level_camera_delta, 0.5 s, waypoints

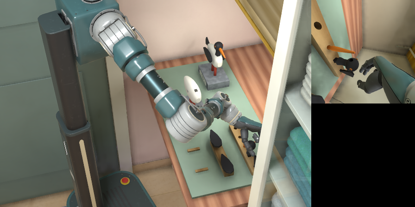R 324 1372 1144, 19 59 -78, 97 1 25, 22, tips 15 28 124, 24 65 125, 7 65 125, -10 40 66, -22 39 60. Base. Camera 2290, -2 70 71, 100 3 0

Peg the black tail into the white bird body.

R499545501500501500501t499500500i500500500m500500500r500500500l500500500 B500500500
